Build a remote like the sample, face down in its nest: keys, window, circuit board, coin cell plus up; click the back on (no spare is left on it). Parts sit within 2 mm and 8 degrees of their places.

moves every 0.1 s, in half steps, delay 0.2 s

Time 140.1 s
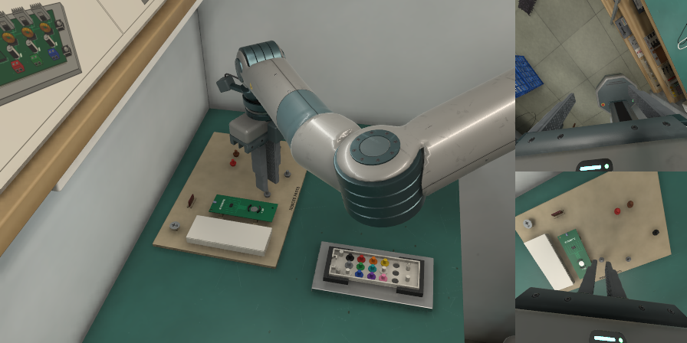C541 R497686456500600500572500570020e534614381 L649619292500600500424500565128e715562240

hold
R503500499
hold
hold
hold
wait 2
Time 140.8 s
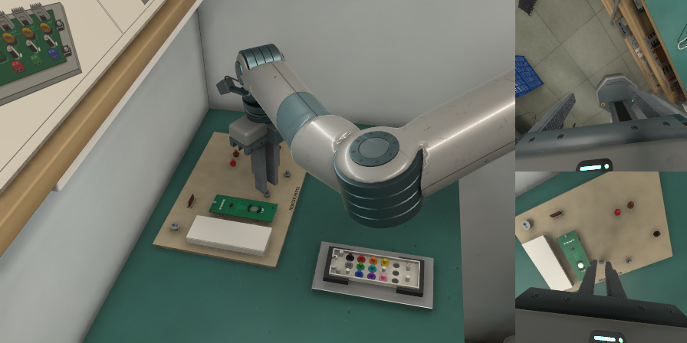C541 R497687456500600500572500570020e534615381 L649619292500600500424500565128e715561240

hold
R503496499
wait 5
R504508500500500500496
R504518500
R504522500
R502518501
R502512501
R504508502
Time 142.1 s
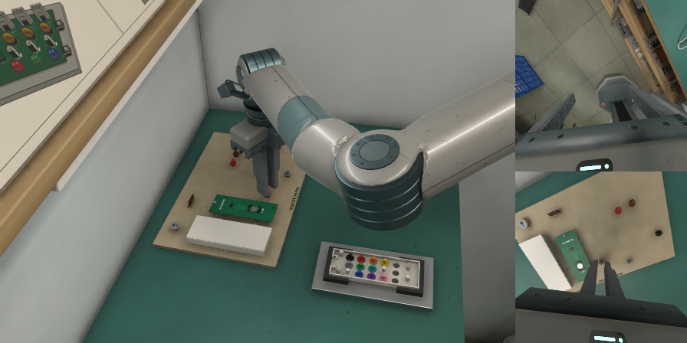C541 R497690456500600500572500570016e534616381 L649619292500600500424500565128e715561240

hold
hold
hold
R502498501500500500484
hold
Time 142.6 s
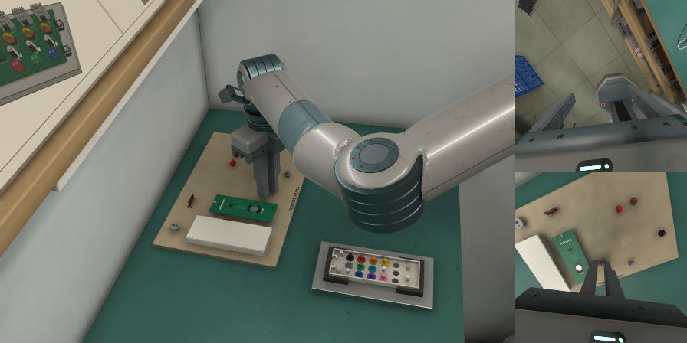C541 R497692457500600500572500570016e535617381 L649619292500600500424500565128e715561240

hold
hold
R502494501
R502482501
R505464498
R522444482
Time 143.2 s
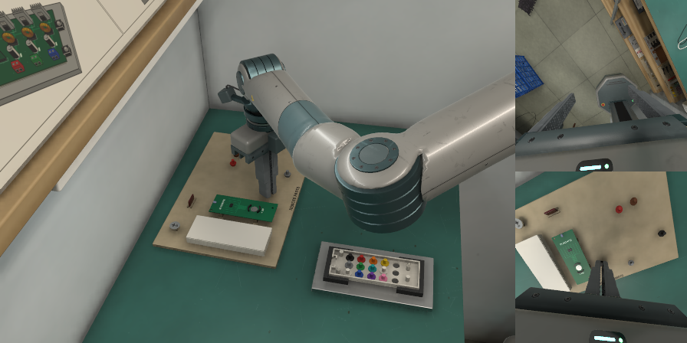C541 R497691457500600500572500570005e535617381 L649619292500600500424500565128e715562240

R543436463
R570448439
R589470423
R599488413
R602496410
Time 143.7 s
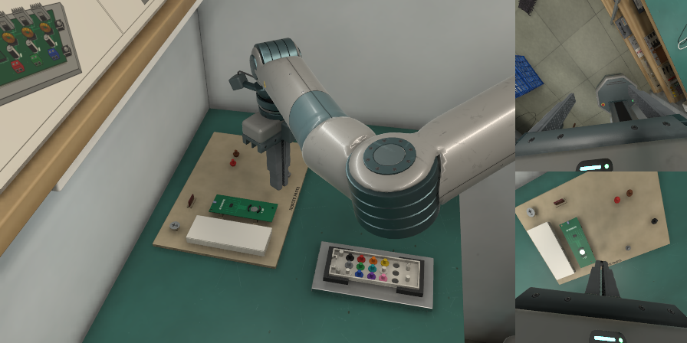C541 R506681448499600500572500570005e539611369 L649619292500600500424500565128e715561240

R602498410
R604498411
R604500411
R604500411
R602500410
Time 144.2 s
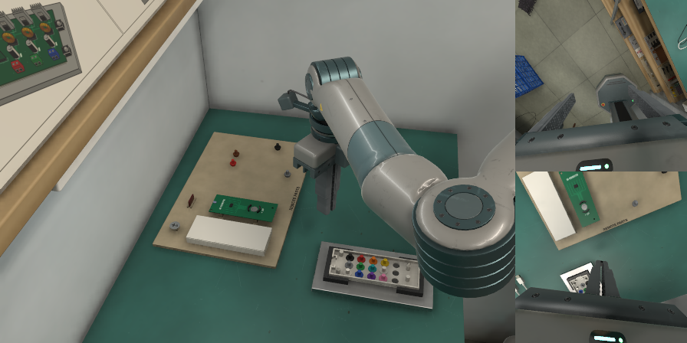C541 R528680429499600501572500570005e555611348 L649619292500600500424500565128e715561240

R601500412
R593506421
R579510434
R553518455
R533522474
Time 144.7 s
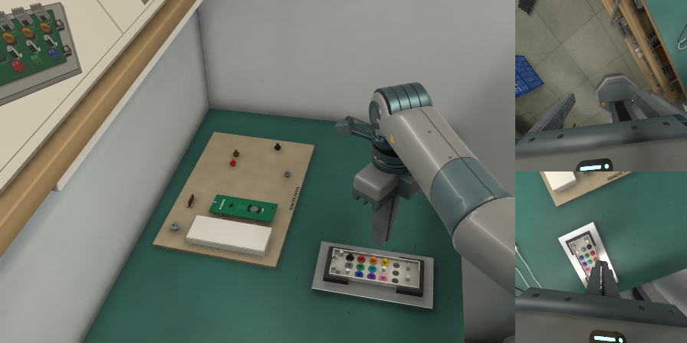C541 R547681412499600501572500570005e573611333 L649619292500600500424500565128e715561240

R514522489498500499500
R505520498
hold
R499508502
hold
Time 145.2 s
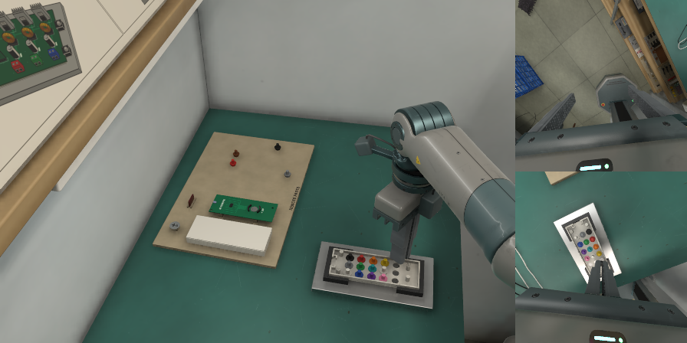C541 R552685407500600500572500570005e583613328 L649619292500600500424500565128e715561240

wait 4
R501500503
R500500504
hold
hold
hold
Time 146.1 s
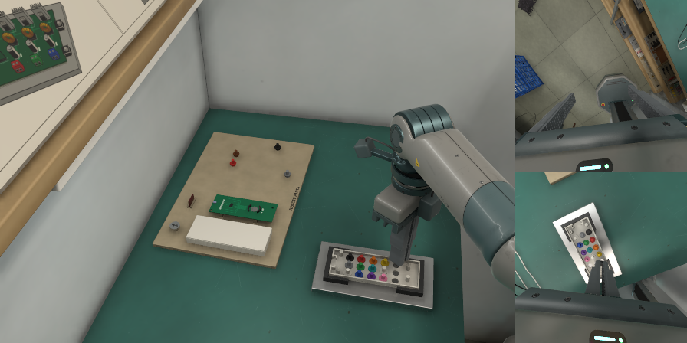C541 R552686407500600500572500570005e583614328 L649619292500600500424500565128e715561240

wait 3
R501504503
R503510504
R503514504
R502514501e505504498
R502512501
R501510503
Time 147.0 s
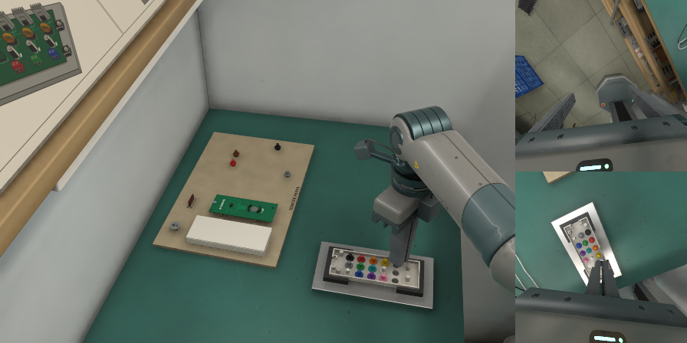C541 R552688407500600500572500570005e583615329 L649619292500600500424500565128e715561240

R501508503
R501506503
hold
hold
hold
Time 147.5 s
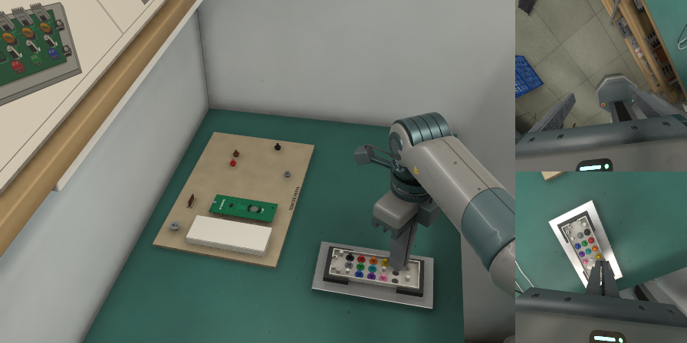C541 R552690407500600500572500570005e583616329 L649619292500600500424500565128e715562240

R501500503500500500510
R501500503500500500505
hold
R500500500
R500492500
R500478500
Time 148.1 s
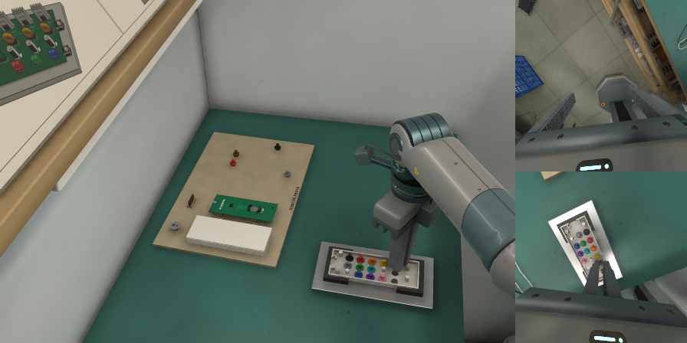C541 R552690407500600500572500570010e583616329 L649619292500600500424500565128e715562240

R491466518498502499500
R473462549498508499500
R456468581500512500500
R442482603500514500500
R438492612500514500500e383508592
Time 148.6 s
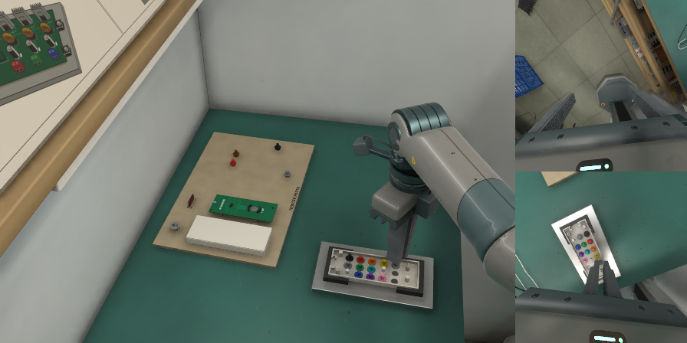C541 R550685411500600500573500568010e574614333 L649619292500600500424500565128e715562240

R435498618500514500500e386506600
R435498618500514500510
R436498616500514500500
R436498616501514503500
R436498616501514503500
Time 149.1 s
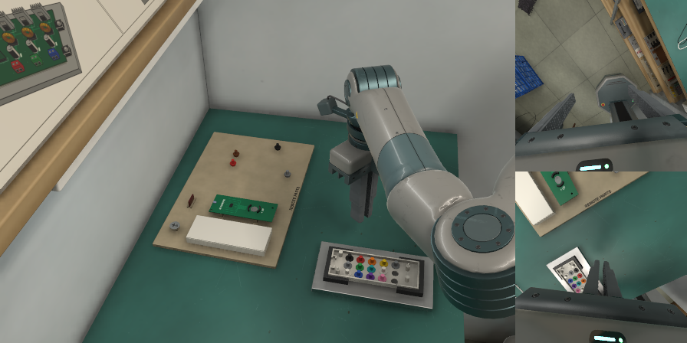C541 R536683435501600499580500560020e550615355 L649619292500600500424500565128e715562240

R436498616501514503500
R436498616502514501500
R436498616502514501500
R436496616501514503500
R436496616501514503500
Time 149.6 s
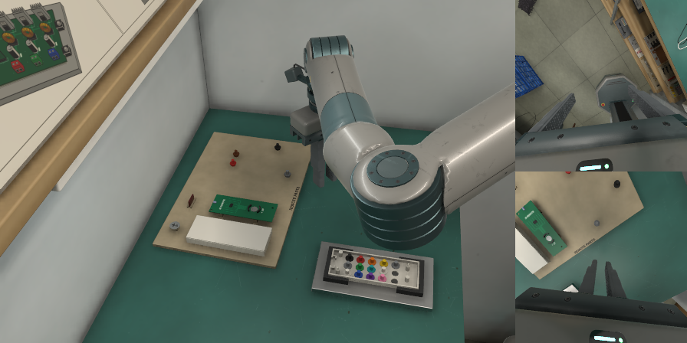C541 R522684460501600499586499551020e535615380 L649619292500600500424500565128e715562240

R436498616501514503500
R441500607501514503500
R449504595501512503500
R459506574501510503500
R473510551
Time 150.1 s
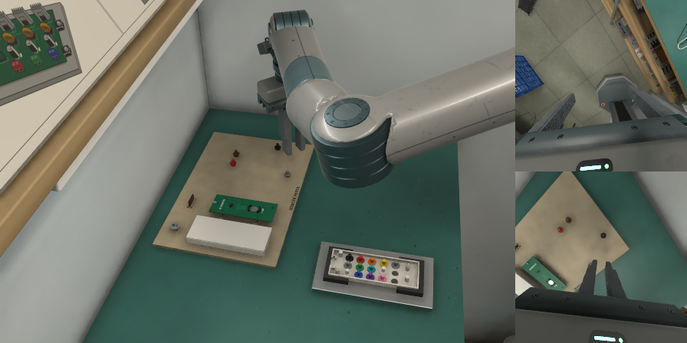C541 R508684485501600499591500542020e527613405 L649619292500600500424500565128e715562240

R483512530501504503500
R492514516
R496510507502502501500
R501508503
hold
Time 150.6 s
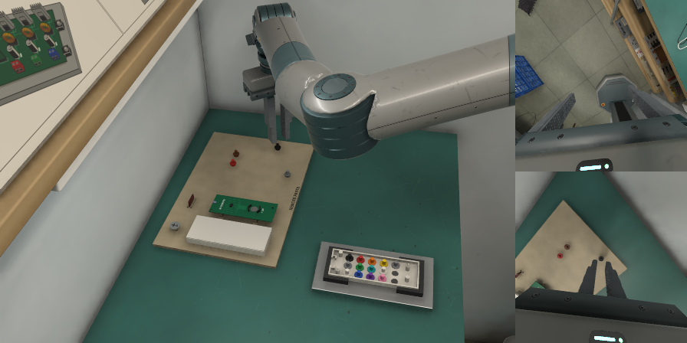C541 R503687494500600499592500538020e526614413 L649619292500600500424500565128e715562240

hold
hold
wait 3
R504496497
hold
hold
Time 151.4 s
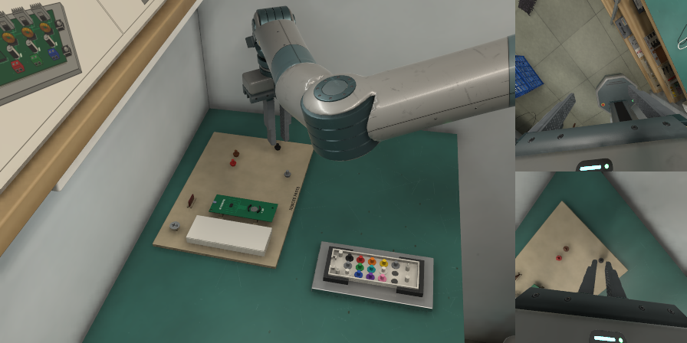C541 R503688494500600500593500538020e526615413 L649619292500600500424500565128e715562240

hold
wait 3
R502508501500500500496
R502518501
R502522501
R502520501501500503500
